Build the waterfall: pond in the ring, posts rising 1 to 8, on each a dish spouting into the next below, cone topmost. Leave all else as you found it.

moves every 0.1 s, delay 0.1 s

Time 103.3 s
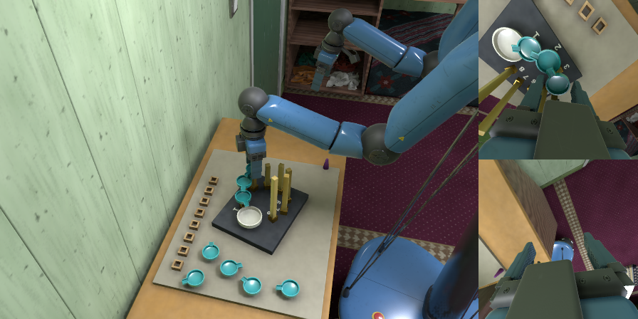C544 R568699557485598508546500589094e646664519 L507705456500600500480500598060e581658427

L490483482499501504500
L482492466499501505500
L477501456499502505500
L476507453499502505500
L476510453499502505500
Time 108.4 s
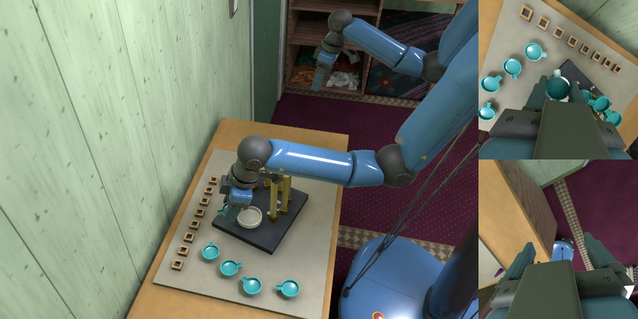C544 R568699557485598508546500589094e646664519 L492704420472596510497489599043e586662413

L530485543504502498500
L530486543504502497500
L530487542504503497500
L527490540504503497500
L524493537504502497500
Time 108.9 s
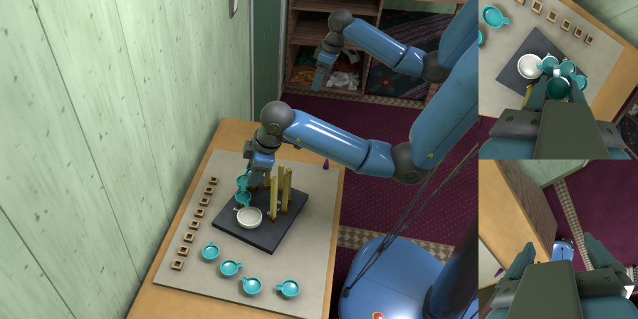C544 R568699557485598508546500589094e646664519 L507697443476596517501483599043e595664417

L518497529504502498500
L512501520503502498500
L506502510
hold
L500500500
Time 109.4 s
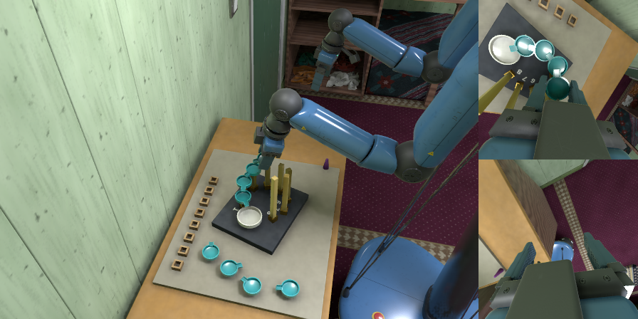C544 R568699557485598508546500589094e646664519 L514696455480595522503478598043e598665419

hold
L500501500
L501506502
L502512504
L503510504
L504505504
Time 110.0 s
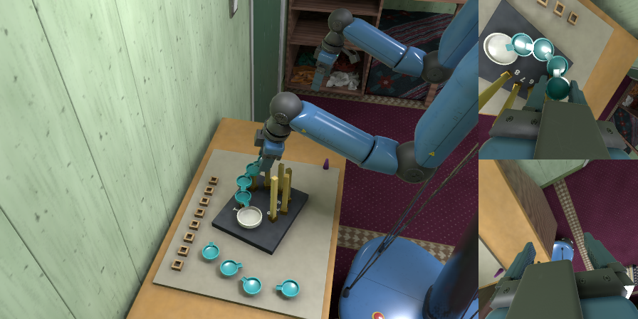C544 R568699557485598508546500589094e646664519 L515700456480596522503478598043e599665419

L504503505500501500500
L504503505499501500500
L503503503494500504500
L502503501489500508500
L500504500487500510500
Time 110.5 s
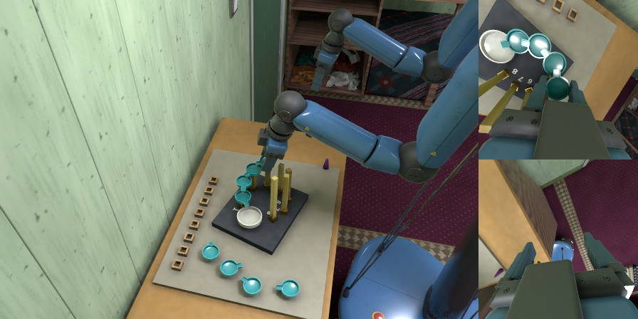C544 R568699557485598508546500589094e646664519 L516702458476596516504485599043e601665419

L499505500488500510500
L500503500492500506500
L501501499497500502500
hold
hold
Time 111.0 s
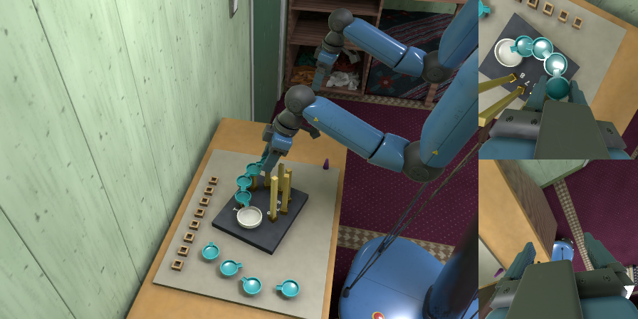C544 R568699557484598508546500589094e646664519 L516703458466594501505501600043e604666420

L500501500500500500510
hold
hold
hold
hold
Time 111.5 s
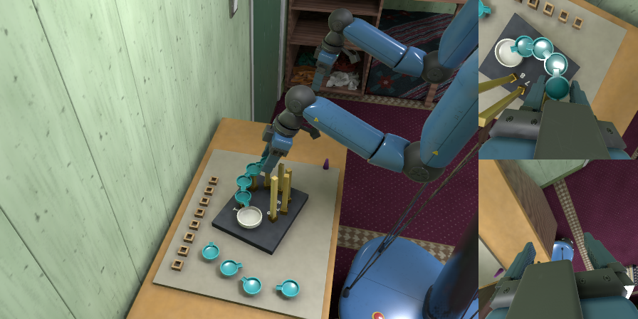C544 R568699557485598508546500589094e646664519 L516703458466594501505501600053e604666420

hold
L500498500
L500493500
L499486500501500500507
L495479498500501500500
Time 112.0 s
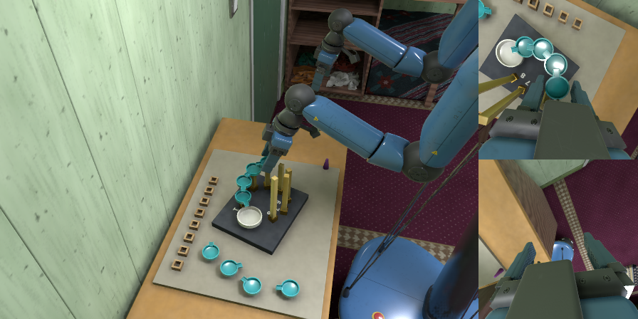C544 R568699557485598508546500589094e646664519 L516701458466594501505500600053e604666420

L491475494500502500500
L484479481500503500500
L480488466500503499500
L479496457500503500500
L481502454500503500500
